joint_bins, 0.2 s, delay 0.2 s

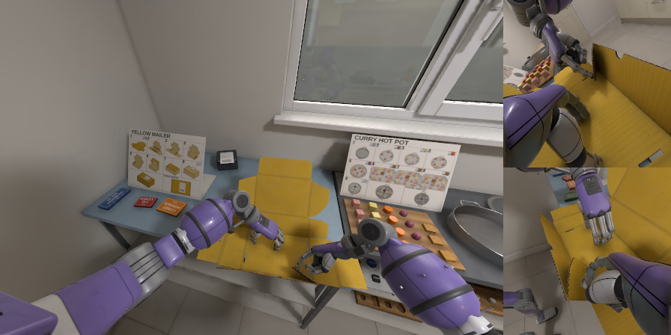R joints 45 33 -38 85 75 -83 -11, 379 -125 823, -61 10 -79, 56 75 -34, 0, tips 33 78 94, 29 110 121, 5 40 64, -10 37 59. L joints 50 20 -40 74 68 -72 -66, 464 47 797, 0 -1 -100, 0 100 -1, 63, tips 13 -6 124, 21 -84 125, 5 -84 125, -12 -86 122. Torso joints 488. Base. Camera 139 21 1395, 78 19 -60, 24 -97 0

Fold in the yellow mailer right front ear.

114 138 135 149 112 142 156 0 128 128 128 128 128 128 128 128 128 128 128 128 128 128 128 128 128 128 128 163 128 128 128 128 128 128 128 128 128 128 128 128 128 128 128 128
